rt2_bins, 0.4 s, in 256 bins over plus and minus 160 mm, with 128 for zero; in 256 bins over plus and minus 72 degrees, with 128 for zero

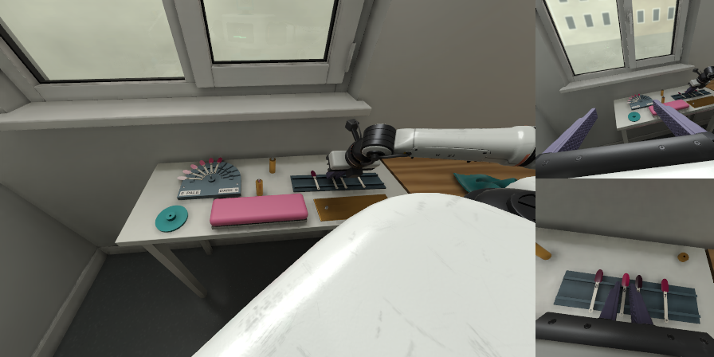R 339 -528 30, 40 -30 -87, -60 -80 0, 20. L 327 237 367, 70 -64 -33, -67 -74 2, 128. Base. Head -40 45. Camera 133 -52 472, 55 -45 -71, -64 -77 0

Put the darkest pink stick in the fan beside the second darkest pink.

0 128 128 128 129 127 128 255 128 128 128 128 128 128 0 128 128 128 128 128
